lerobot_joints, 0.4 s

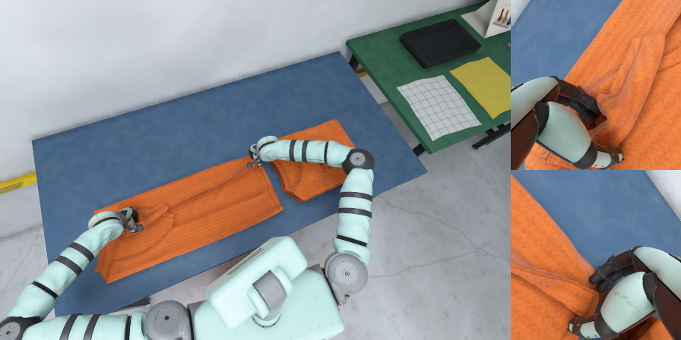R joints 108 56 -102 96 95 -61 79, 594 -141 828, -22 -3 -98, 97 13 -22, 44, tips 13 11 105, 18 67 105, 3 67 105. L joints 76 101 -76 123 94 -61 64, 456 349 834, -26 -3 -96, -96 2 26, 44, tips 12 -11 105, 18 -68 106, 3 -68 106. Torso joints 153. Base. Camera 148 52 1821, 37 -17 -91, -28 -96 6
{"right_j1.pos": 108.5, "right_j2.pos": 56.2, "right_j3.pos": -102.1, "right_j4.pos": 95.7, "right_j5.pos": 94.7, "right_j6.pos": -61.2, "right_j7.pos": 78.7, "right_grip.pos": 55, "right_thumb_x.pos": 12.6, "right_thumb_y.pos": 10.8, "right_thumb_z.pos": 104.6, "right_index_x.pos": 17.7, "right_index_y.pos": 67.5, "right_index_z.pos": 105.3, "right_middle_x.pos": 3.4, "right_middle_y.pos": 67.3, "right_middle_z.pos": 105.5, "left_j1.pos": 76.4, "left_j2.pos": 101.3, "left_j3.pos": -75.9, "left_j4.pos": 123.3, "left_j5.pos": 94.1, "left_j6.pos": -60.7, "left_j7.pos": 64.1, "left_grip.pos": 55, "left_thumb_x.pos": 12.5, "left_thumb_y.pos": -11.2, "left_thumb_z.pos": 104.7, "left_index_x.pos": 17.6, "left_index_y.pos": -67.6, "left_index_z.pos": 105.7, "left_middle_x.pos": 3.3, "left_middle_y.pos": -67.8, "left_middle_z.pos": 105.7, "t1.pos": 153.0, "forward.pos": 0.0, "left.pos": 0.0, "turn_left.pos": 0.0}

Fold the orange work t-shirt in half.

{"right_j1.pos": 108.9, "right_j2.pos": 57.6, "right_j3.pos": -102.4, "right_j4.pos": 98.5, "right_j5.pos": 96.6, "right_j6.pos": -62.6, "right_j7.pos": 79.2, "right_grip.pos": 54, "right_thumb_x.pos": 12.7, "right_thumb_y.pos": 10.8, "right_thumb_z.pos": 104.6, "right_index_x.pos": 17.6, "right_index_y.pos": 67.2, "right_index_z.pos": 105.3, "right_middle_x.pos": 3.4, "right_middle_y.pos": 67.3, "right_middle_z.pos": 105.4, "left_j1.pos": 75.9, "left_j2.pos": 103.9, "left_j3.pos": -75.9, "left_j4.pos": 125.9, "left_j5.pos": 98.7, "left_j6.pos": -61.5, "left_j7.pos": 61.2, "left_grip.pos": 55, "left_thumb_x.pos": 12.6, "left_thumb_y.pos": -10.9, "left_thumb_z.pos": 104.6, "left_index_x.pos": 17.5, "left_index_y.pos": -67.8, "left_index_z.pos": 105.7, "left_middle_x.pos": 3.3, "left_middle_y.pos": -67.8, "left_middle_z.pos": 105.7, "t1.pos": 153.0, "forward.pos": 0.2, "left.pos": -0.1, "turn_left.pos": 0.0}
